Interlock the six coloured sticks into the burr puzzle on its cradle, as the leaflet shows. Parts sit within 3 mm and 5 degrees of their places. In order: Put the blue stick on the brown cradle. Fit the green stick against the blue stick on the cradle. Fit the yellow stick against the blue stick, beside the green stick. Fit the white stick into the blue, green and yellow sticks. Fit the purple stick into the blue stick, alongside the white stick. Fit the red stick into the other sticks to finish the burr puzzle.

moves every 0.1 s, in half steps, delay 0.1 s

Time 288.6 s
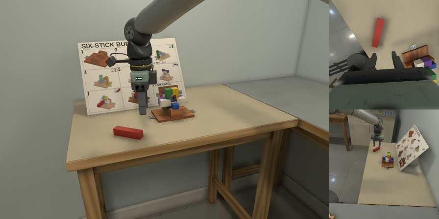C522 R479567409500600500515500599044e544471359

R484536473500538500500
R493524488500520502500
R497512495
R502504500500500500500
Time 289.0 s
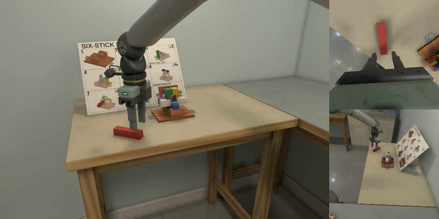C522 R476573404500600500538500592044e541472357

hold
hold
hold
hold
R498512500
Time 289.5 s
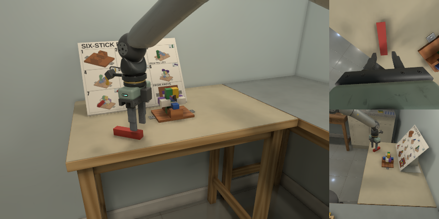C522 R477574404500600500538500592044e541472357

R498524500
R498536500
R500538500
R500528500
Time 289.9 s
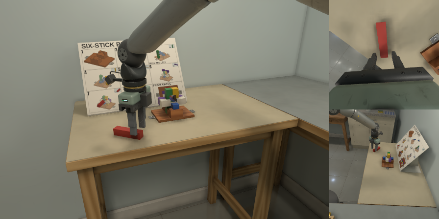C522 R476580404500600500538500592044e540476359

R500512500
hold
R500502500
R500502500500500500469
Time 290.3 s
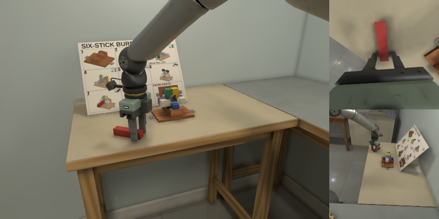C522 R476582404500600500538500592044e539477359

R500500500
hold
hold
hold
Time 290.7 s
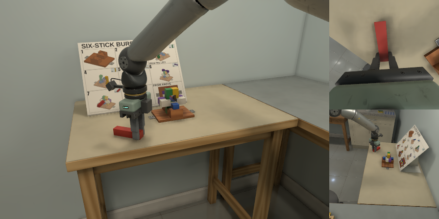C522 R476583404500600500538500592023e539477359

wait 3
R503486497
R512470493500502500500
R535452498500516500500
R562444509500534500500
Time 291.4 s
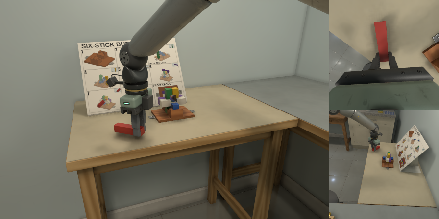C522 R478578403500600500540500592023e541474358

R580446519500548500500
R587454525498558500500
R591462532498562500500
R590468538500564500500
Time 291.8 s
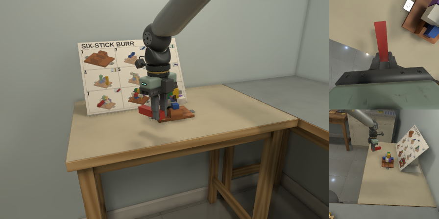C522 R498566409500600500576500565023e552459355

R582480542500560500500
R569494545500552500500
R539512542500532498500
R511524533500514498500
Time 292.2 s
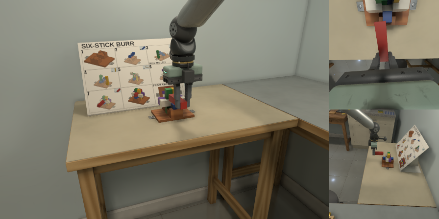C522 R512564417499600500594501534023e557456355

R499520520
R500508510
R500502502
hold
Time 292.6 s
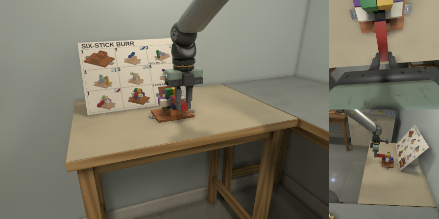C522 R512567421500600500595500531023e556460359

hold
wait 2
R498502501
R497504503
R498504508
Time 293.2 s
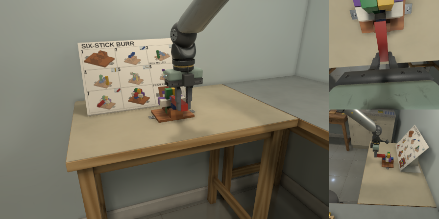C522 R512568421500600500595500531023e556460359

R498502510
R498500510
R496500509
R495500511
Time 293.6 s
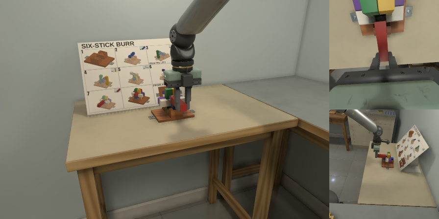C522 R512568423500600500595500531023e555462360

R497500512
R498500510
R496500509
R496500509
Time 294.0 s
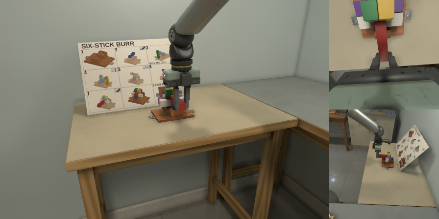C522 R511568426500600500595500531023e555463361

R497500512
R497500512
R496500509
R496498509
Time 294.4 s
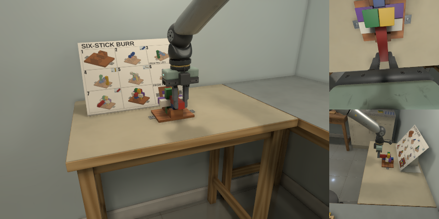C522 R510568428500600500595500531023e554465362

R497498512
R497500512
R495500511
R496500509
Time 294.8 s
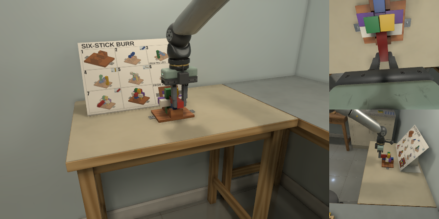C522 R509568430500600500595500531023e554468364

R498500510
R497500512
R497500512
R498500510
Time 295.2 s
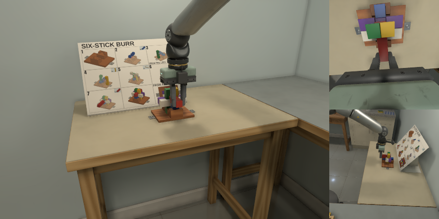C522 R508568433500600500595500531023e553470365

R498500510
R495500511
R495500511
R498500510
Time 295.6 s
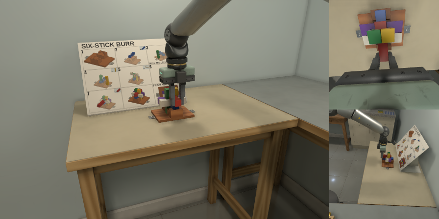C522 R508568435500600500595500531023e553472366

R498500510
R498500510
R497500512
R497500512
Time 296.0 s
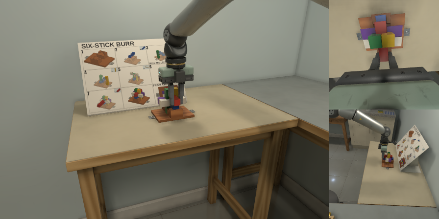C522 R507568437500600500595500531023e553474367

R496500509
R496500507
R499500506
R499498504
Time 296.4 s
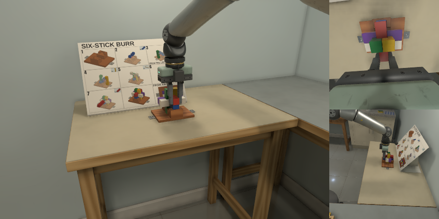C522 R506568439500600500595500531023e552476368

hold
R500500500
hold
hold
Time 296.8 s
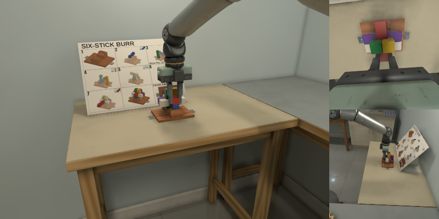C522 R506568439500600500595500531023e552476369

R500500500500500502522
hold
R500500500500500500500
hold
hold
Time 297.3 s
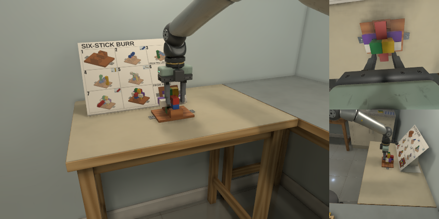C522 R506568439500600500595500531045e552476369

hold
R503484497
R504462491500500500540
R508430483500500500540
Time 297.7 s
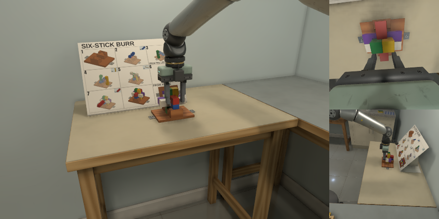C522 R507566439500600500595500531045e553473368

R510408474500500500540
R510396465500500500533
R509402463
R507428469
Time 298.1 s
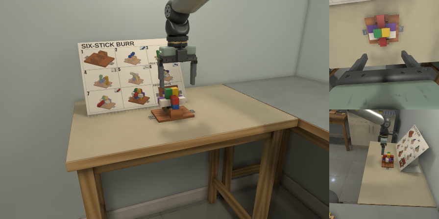C522 R509546433499600501595500531110e557459359

R505456479
R503482488
hold
R500500500
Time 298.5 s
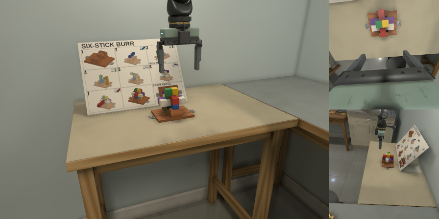C522 R510537429500600500595500531110e559455356

hold
hold
hold
hold
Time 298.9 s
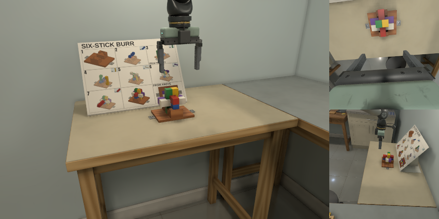C522 R510537429500600500595500531110e559455356

hold
hold
hold
hold
